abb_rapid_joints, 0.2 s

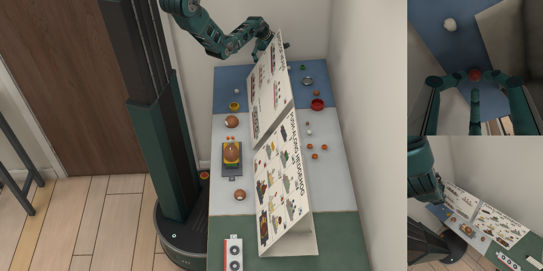R joints -78 23 59 -13 -51 -155, 191 454 44, -6 -9 -99, -51 -85 10, 37, tips 0 -27 153, 23 13 153, -23 13 152. Torso joints 832. Base. Camera 741 -1125 1417, -35 58 -73, 91 39 -12
MoveAbsJ [-78.0,23.5,59.5,-13.4,-51.2,-155.3], vmax, fine, tool0;
g_MoveTo 36.6;
Set_thumb [0.0,-26.8,152.7];
Set_index [23.1,13.4,152.7];
Set_middle [-22.8,13.2,152.4];
Set_torso [832.4];
Set_base [0.0,0.0,0.0];

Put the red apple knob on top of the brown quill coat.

MoveAbsJ [-78.1,24.1,56.0,-14.4,-48.5,-154.2], vmax, fine, tool0;
g_MoveTo 37.0;
Set_thumb [0.0,-27.2,152.7];
Set_index [23.1,13.7,152.6];
Set_middle [-22.7,13.5,152.4];
Set_base [-0.1,0.0,0.0];
